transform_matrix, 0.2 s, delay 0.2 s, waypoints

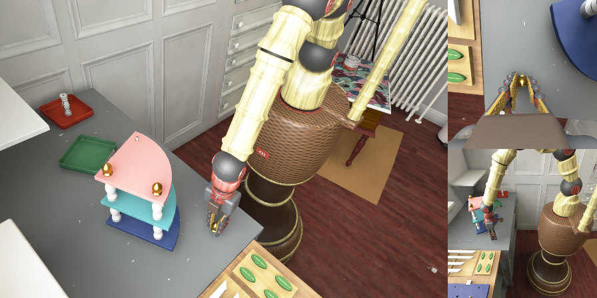R 563 94 795, 0 0 -100, 18 -98 0, 22. Base. Camera 997 371 1628, -59 -41 -70, -67 73 14
matrix: 0.984 0.179 -0.002 0.563 0.179 -0.984 0.000 0.094 -0.002 0.000 -1.000 0.795; gripper: 0.022
base: 0.000 0.000 0.000

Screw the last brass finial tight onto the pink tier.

matrix: 0.932 0.361 0.001 0.569 0.361 -0.932 0.003 0.072 0.003 -0.003 -1.000 0.865; gripper: 0.000
base: 0.001 0.000 0.000
